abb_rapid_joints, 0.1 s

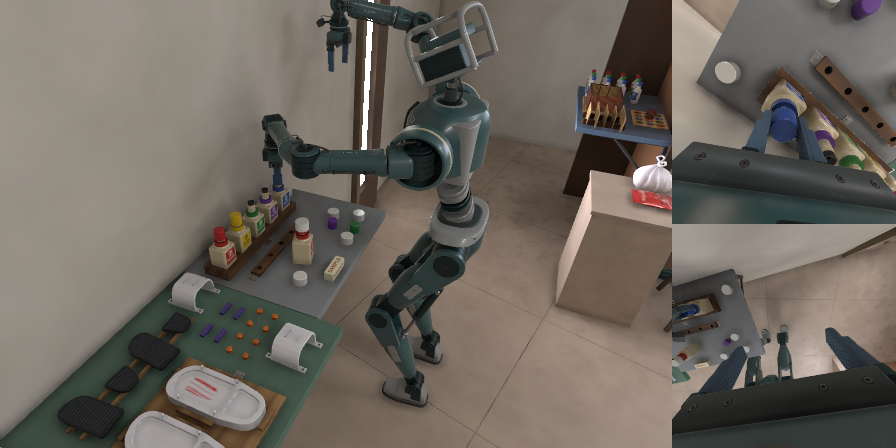R joints 141 26 -128 63 -46 102 -154, 505 -237 463, 0 0 -100, 0 -100 0, 110. L joints 87 24 -88 68 -92 89 73, 567 137 149, -1 -1 -100, -48 88 -1, 33. Torso joints 405. Base. Camera -225 1368 985, 34 -74 -58, -91 -42 1
T_ROB_R: MoveAbsJ [141.1,26.4,-127.9,63.3,-46.4,102.2,-153.7], vmax, fine, tool0;
T_ROB_R: g_MoveTo 110.0;
T_ROB_L: MoveAbsJ [86.6,23.8,-88.5,68.5,-92.1,88.8,73.2], vmax, fine, tool0;
T_ROB_L: g_MoveTo 33.4;
Set_torso [405.0];
Set_base [0.0,0.0,0.0];

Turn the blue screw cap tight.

T_ROB_L: MoveAbsJ [86.8,24.0,-88.7,68.8,-92.3,88.7,45.0], vmax, fine, tool0;
T_ROB_L: g_MoveTo 0.0;
Set_base [0.1,0.0,0.0];
